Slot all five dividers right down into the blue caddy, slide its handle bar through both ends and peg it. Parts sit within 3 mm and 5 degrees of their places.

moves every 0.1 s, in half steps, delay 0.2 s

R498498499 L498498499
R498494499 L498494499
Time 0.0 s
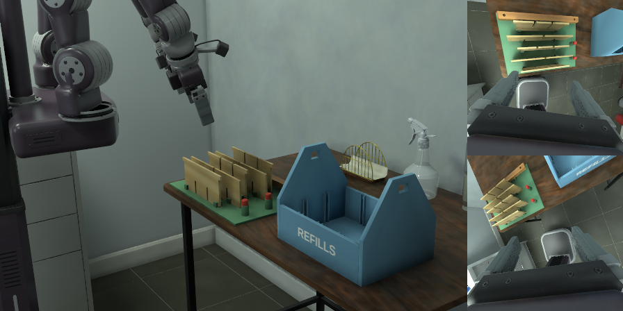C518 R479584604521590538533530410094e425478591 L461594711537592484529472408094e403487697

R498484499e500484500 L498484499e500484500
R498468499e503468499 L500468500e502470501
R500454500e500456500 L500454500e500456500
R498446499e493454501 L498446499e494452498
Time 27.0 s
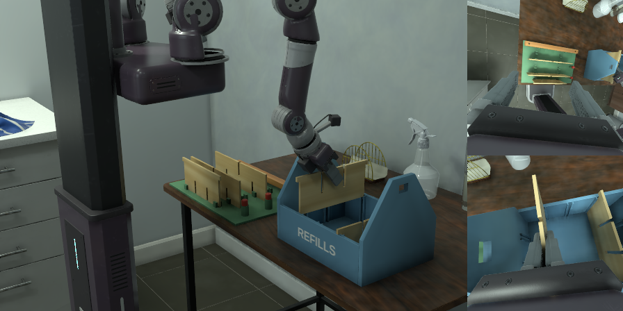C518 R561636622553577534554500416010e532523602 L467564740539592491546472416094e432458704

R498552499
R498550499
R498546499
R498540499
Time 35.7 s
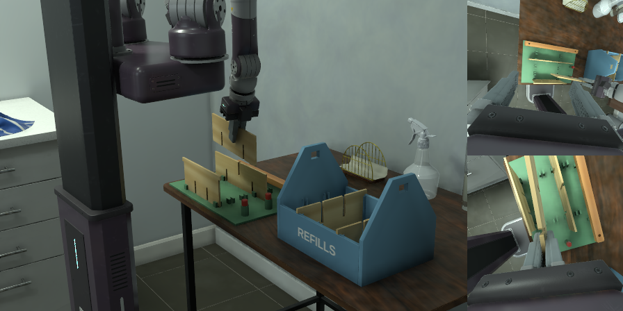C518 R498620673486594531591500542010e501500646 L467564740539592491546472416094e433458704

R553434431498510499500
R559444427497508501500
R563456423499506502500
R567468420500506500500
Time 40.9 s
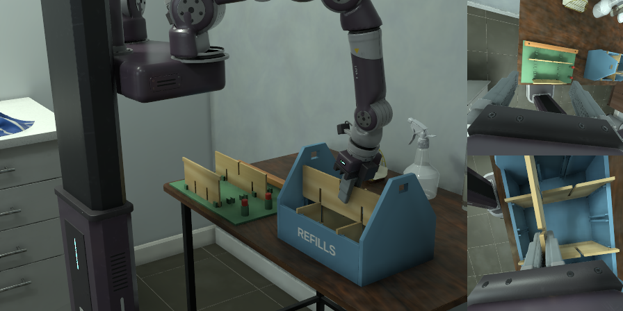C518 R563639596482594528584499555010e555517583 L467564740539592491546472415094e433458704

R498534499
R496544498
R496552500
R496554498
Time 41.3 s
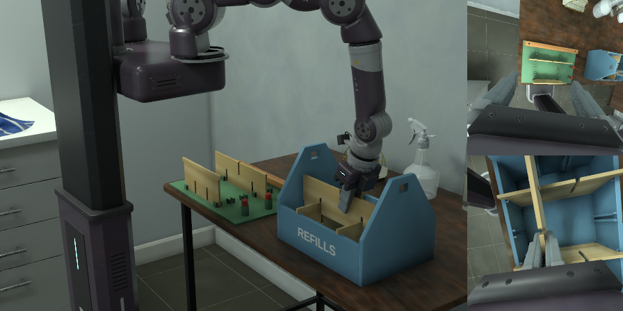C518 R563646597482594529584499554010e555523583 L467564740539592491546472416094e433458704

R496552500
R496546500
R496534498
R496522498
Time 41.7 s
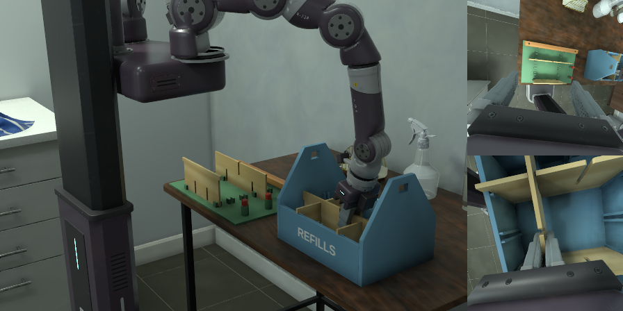C518 R563657597482594529584499554010e555535583 L467564740539592491546472415094e432458704

R496510498
hold
hold
hold
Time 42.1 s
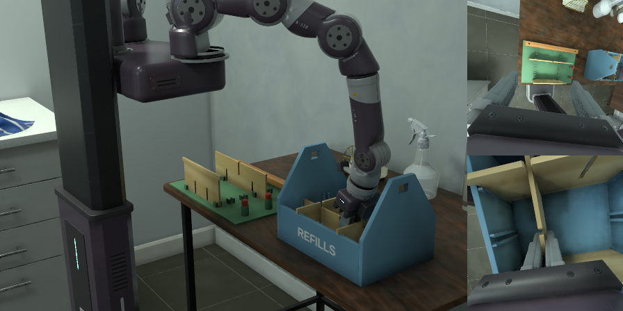C518 R563661597482594528584499554010e554540583 L467564740539592491546472416094e432458704

R498498499
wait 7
R498498499500500500520
hold
hold
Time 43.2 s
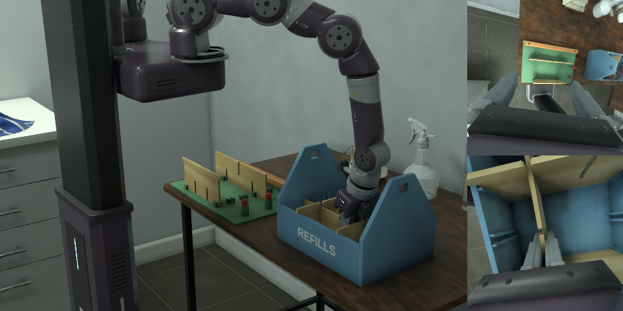C518 R563661597482594528584499554011e554540583 L467564740539592491546472415094e432458704

hold
R497494501
R496482500
R494462504
R490432513
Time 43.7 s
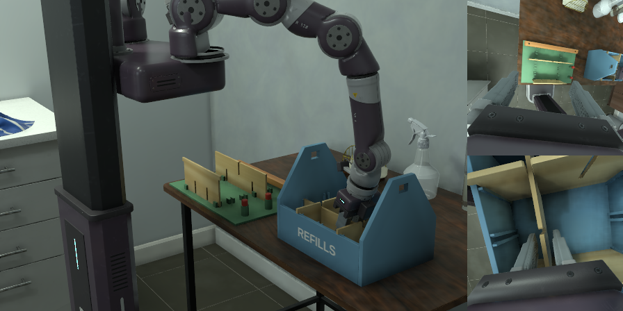C518 R563661596482594528584499554030e554540583 L467564740539592491546472415094e433458704

R483408525
R474400541
R466404553
R463408562
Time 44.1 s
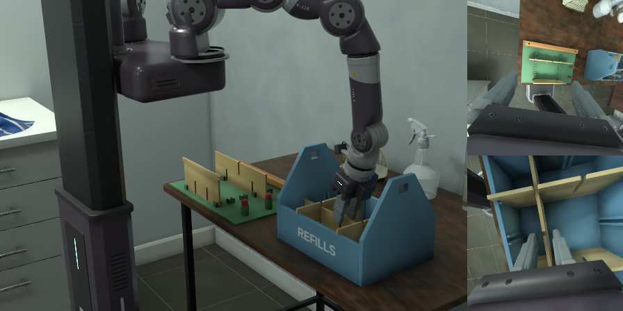C518 R561648599483594528584499554030e555526585 L467564740539592491546472415094e432458704

R459412565
R459412565
R459412565501500503500
R458416569
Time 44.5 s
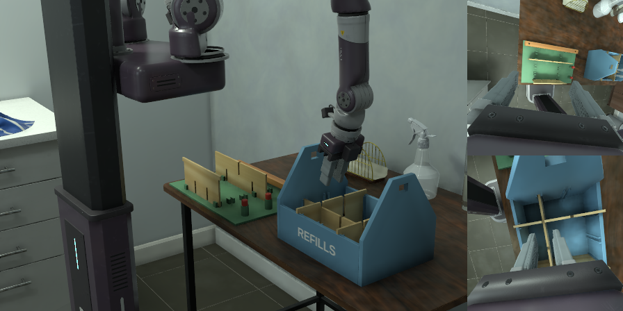C518 R554629611483595528584499554030e552506595 L467564740539592491546472416094e433458704

R456422573
R450436581
R447456588
R443482593
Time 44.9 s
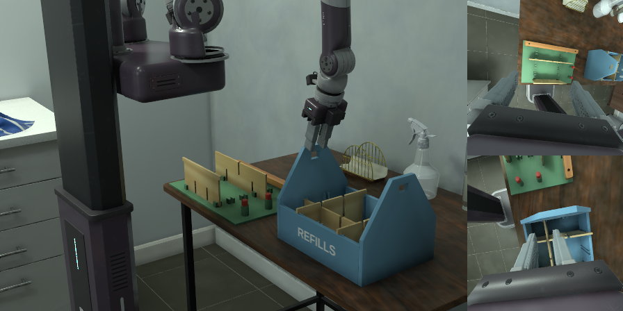C518 R546612626483595528584499554030e544489607 L467564740539592491546472415094e432458704

R444506596
R446530592
R447546588
R449554585
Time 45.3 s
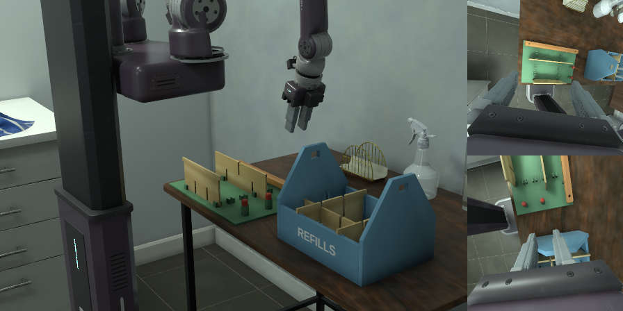C518 R535607645482594528584500554030e534485623 L467564740539592491546472415094e433458704

R450556585
R451556584
R451556584
R451558584
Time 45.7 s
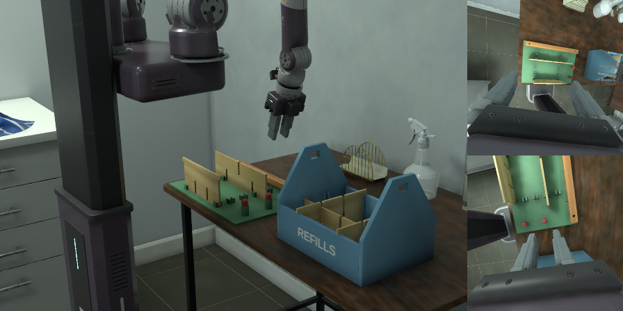C518 R524619664482594528584500554030e526496639 L467564740539592491546472416094e433458704

R450558585
R450556585
R453556584
R454556583
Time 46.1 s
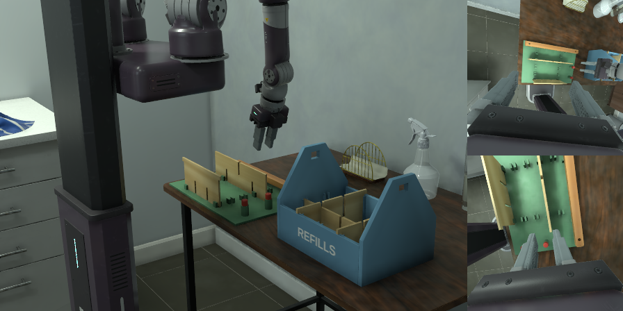C518 R514631682482594528584500554030e517509653 L467564740539592491546472416094e432458704

R456552577
R467538558
R480524537
R490510518
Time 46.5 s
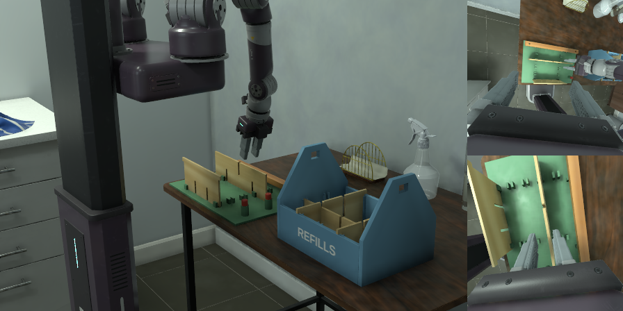C518 R504643699482594528584500555030e508522665 L467564740539592491546472416094e432458704

R496502505
hold
hold
hold
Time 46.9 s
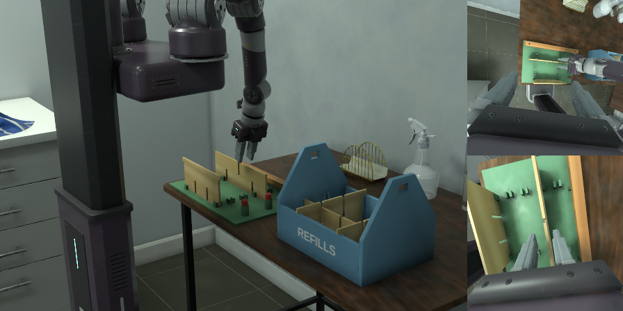C518 R502646704482594528584500554030e505526667 L467564740539592491546472416094e432458704

hold
R502500496
hold
hold
R499500497
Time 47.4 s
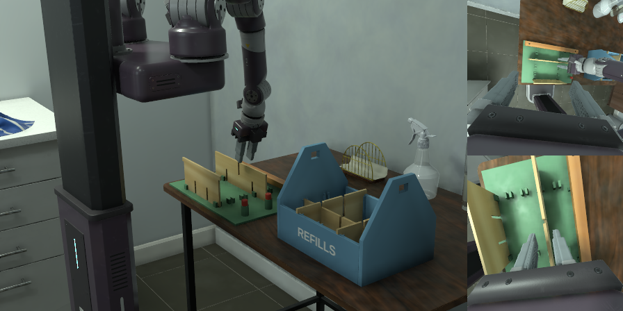C518 R502646704482594529584500554030e505526667 L467564740539592491546472416094e432458704

R498510499
R497522503
R495538507
R493548510
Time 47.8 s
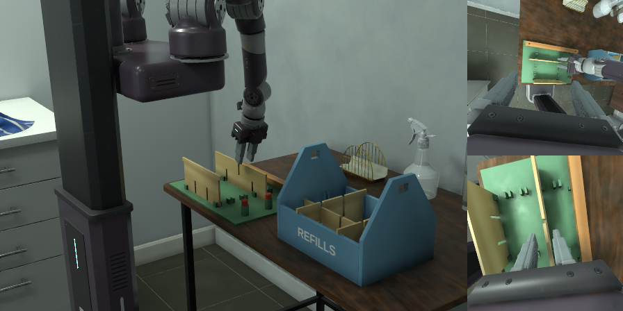C518 R502648704482594529584500554030e505527667 L467564740539592491546472416094e432458704

R492548508
R495538507
R496528505
R497518503
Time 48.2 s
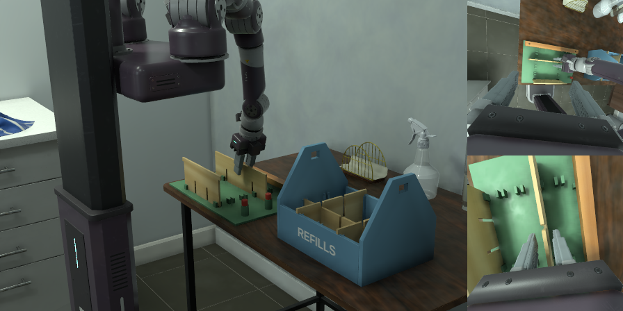C518 R500658706481594528584500555030e504537668 L467564740539592491546472416094e432458704

hold
R501500498
hold
R501498498500500500470
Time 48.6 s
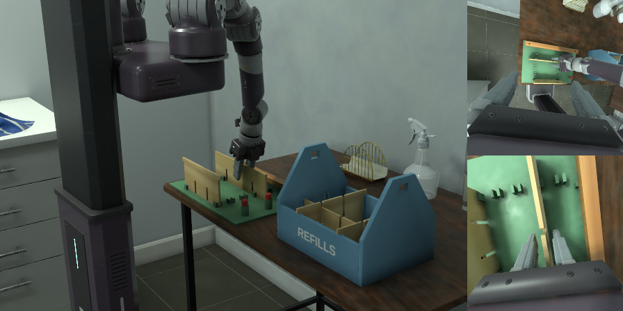C518 R500661707482594529584500554030e503542668 L467564740539592491546472416094e432458704

hold
hold
hold
hold
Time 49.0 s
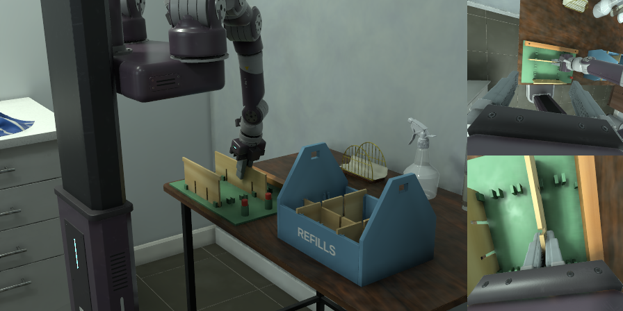C518 R500661707482594529584500554010e504542668 L467564740539592491546472416094e432458704

hold
R501484492
R505464487
R512436477500502500500
R519414467500504500500
R524404458499506502500e526400485 Le500502500
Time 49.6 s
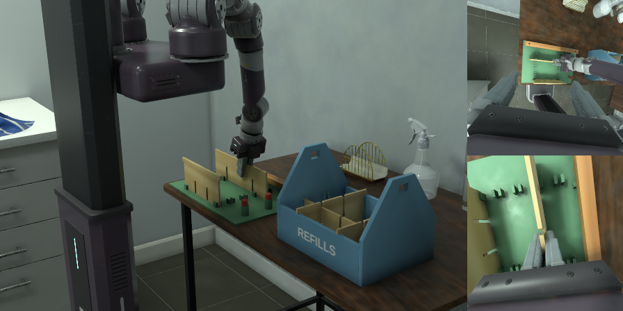C518 R501658706482594529584500554010e504538668 L467564740539592491546472416094e432458704

R529404452499510502500e528400479 Le500504500
R533404449499512502500
R535406448497512501500
R536406446498512499500
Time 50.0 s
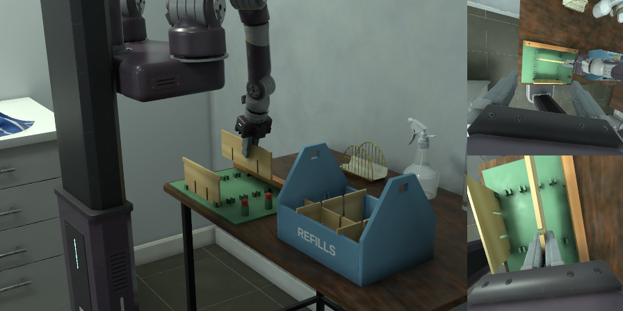C518 R506639699483594530587499550010e509518664 L467564740539592490546472416094e432458703

R536408446498512499500
R538410442497512501500
R541416439497512501500
R548426433499512502500
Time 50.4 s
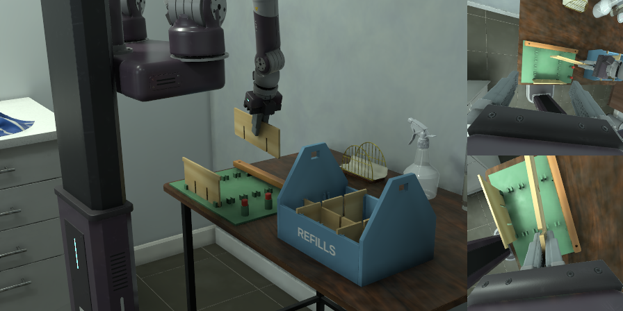C518 R514620688486594532591499542010e513498654 L467564740539592491546472416094e432458703

R554436425499510502500
R559450418500506500500
R560462415498506499500
R564478412
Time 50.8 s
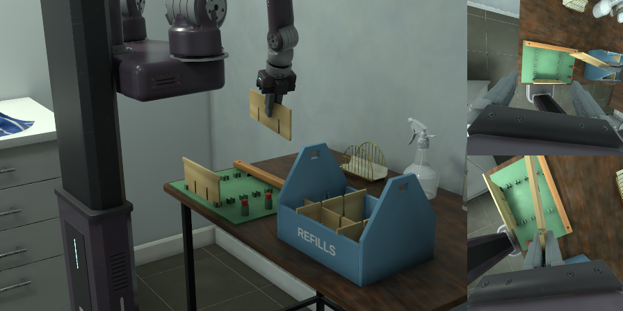C518 R524604675488594533594500534010e519483642 L467564740539592491546472416094e432458703

R567488409
R567498409
R567502409
R567504409
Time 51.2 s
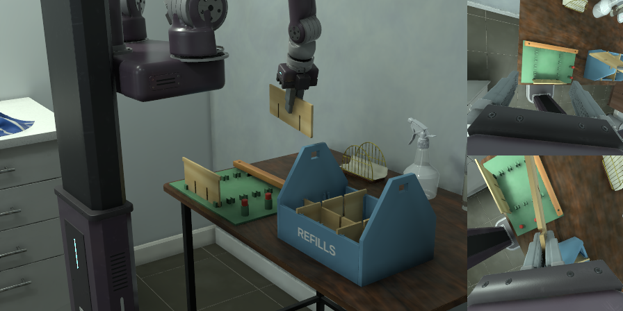C518 R537598657489594533595500532010e528477628 L467564740539592491546472416094e432458703

R567502409
R567502409500502500500
R567504409
R569504410
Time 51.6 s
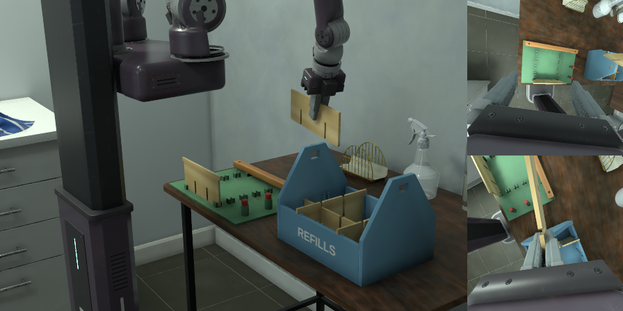C518 R551599639489594533595500532010e538479614 L467564740539592491546472416094e432458703

R569504410
R566502411
R561502417
R547502435
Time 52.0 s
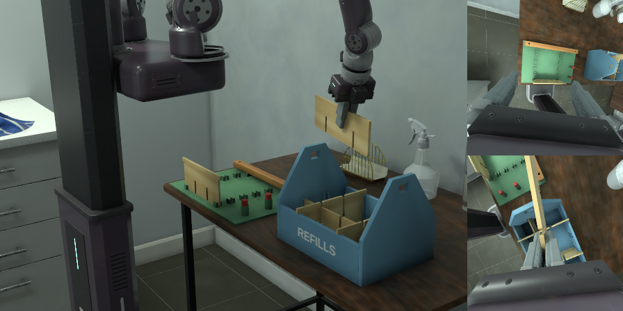C518 R566600620489594533595500532010e545482599 L467564740539592491546472416094e432458703

R530502456
R514500478
hold
hold
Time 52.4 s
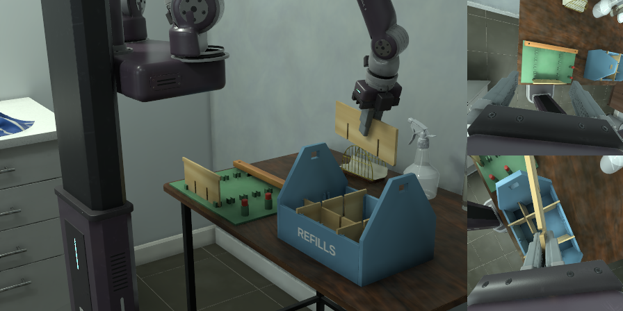C518 R576601606489594533595500532010e548487590 L467564740539592491546472415094e432458703

hold
hold
hold
hold
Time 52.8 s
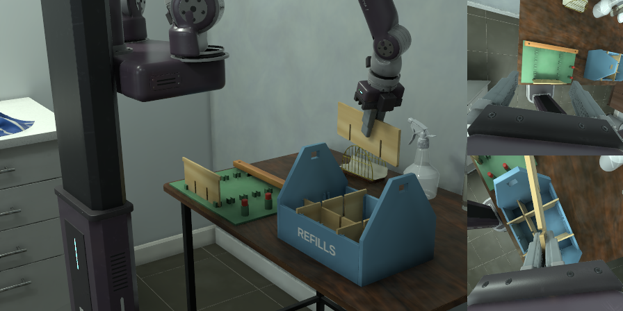C518 R577601606489594532595500531010e548487590 L467564740539592491546472415094e432458703

R497496501
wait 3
R497512501
R497528501
R497550501
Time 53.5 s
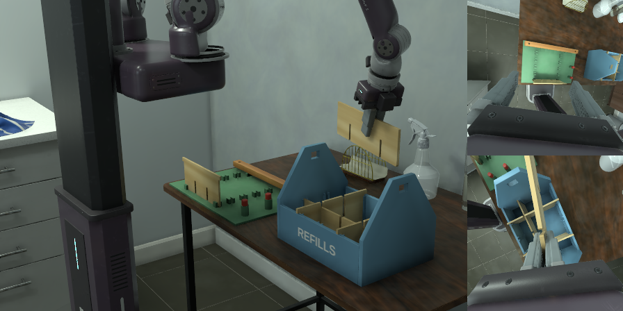C518 R577601606489594532595500531010e548487590 L467564740539592491546472415094e432458703

R500566500
R498578499499500497500
R498582499499498497500
R498574499499490497500
